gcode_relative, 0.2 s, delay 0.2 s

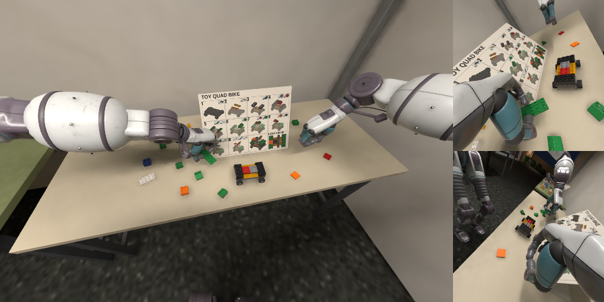R 682 -290 127, 1 0 -100, -27 96 0, 0, tips 23 49 132, 30 67 135, 9 55 78. L 605 139 95, 3 2 -100, -79 61 -1, 13, tips 24 -34 134, 26 -79 136, 9 -56 81. Base. Head 6 51. Camera 218 8 605, 63 7 -77, 11 -99 0

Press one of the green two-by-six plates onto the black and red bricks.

T1 M100 (thumb) 2.1 9.6 -4.9
T1 M100 (index) 1.9 -8.3 -5.3
T1 M100 (middle) -1.0 -0.2 -1.9
T2 G91 G1 X-11.1 Y-44.8 Z0.3 A0.8 B0.5 C-12.4 S0.0
